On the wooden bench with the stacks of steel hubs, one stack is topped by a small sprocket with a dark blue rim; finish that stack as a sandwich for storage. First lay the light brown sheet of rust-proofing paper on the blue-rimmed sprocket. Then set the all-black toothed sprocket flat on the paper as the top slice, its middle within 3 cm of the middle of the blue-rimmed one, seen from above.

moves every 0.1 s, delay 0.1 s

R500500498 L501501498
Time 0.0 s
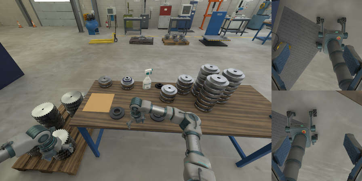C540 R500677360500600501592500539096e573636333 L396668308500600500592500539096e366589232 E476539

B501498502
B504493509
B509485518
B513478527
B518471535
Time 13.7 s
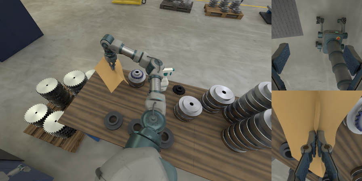C555 R463649405497600506587500549001e533619369 L366662234500600500547500588096e389583160 E437555

R548498523500519499500
R548498523500518499500
R547498523500518500500
R546500523500518500500
R541506520501518500500
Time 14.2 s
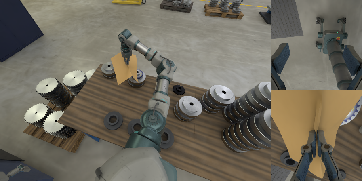C555 R488649418499600505599501515001e547617365 L365662234500600500547500588096e388583160 E437555

R536513517501518500500
R531525514499513500500
R525535510497507499500
R516541506497503499500
R508541502497501500500
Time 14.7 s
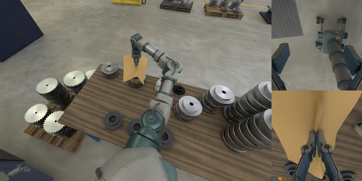C555 R503665426500600502600500495001e553617362 L365662234500600500547500588096e388583160 E437555

R503533499498500500500
R500523497
R500516497
R501512498500500500500
R501506498
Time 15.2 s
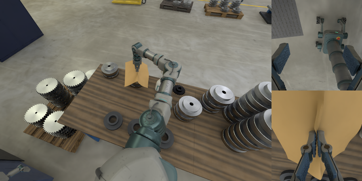C555 R504679426500600500600500495001e553619363 L365662234500600500547500588096e388583160 E437555

R500501498
hold
hold
hold
hold
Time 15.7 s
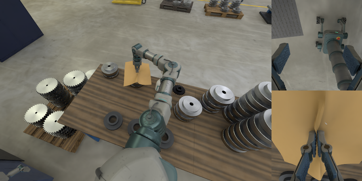C555 R504680426500600500600500495001e553619363 L365662234500600500547500588096e388583160 E437555

R501498499500500500522
hold
hold
R500498498
hold
hold
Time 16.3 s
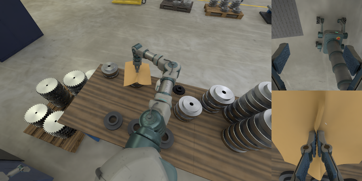C555 R504680426500600499600499495010e553619363 L365662234500600500547500588096e388583160 E437555

hold
hold
R501497498500500500505
R501490499
R501481499
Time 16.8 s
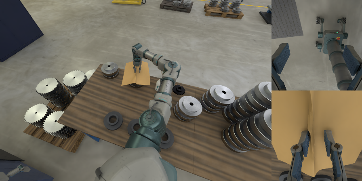C555 R504678426501600499600499495029e553619363 L365662234500600500547500588096e388583160 E437555

R500473499501500500503
R501466499502500500506
R507457499504500500500
R516453499505501501508
R530460499504504500500
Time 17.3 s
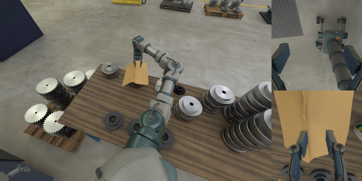C555 R507659426500600505600500495042e557616361 L365662234500600500547500588096e388583160 E437555

R542470498503507499508e520497490
R549477498503508499500e523499487
R551482499502507499507
R552484499502507499500
R552484499502507499507
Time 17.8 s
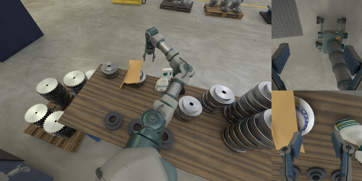C555 R533648426502600509598500481057e569614353 L365662234500600500547500588096e388583160 E437555

R551483498502507499500
R551483498503508499508e514499489
R551484498503508499500e513495489
R551484498502507499509e512488487
R552487497502507498500e511489487
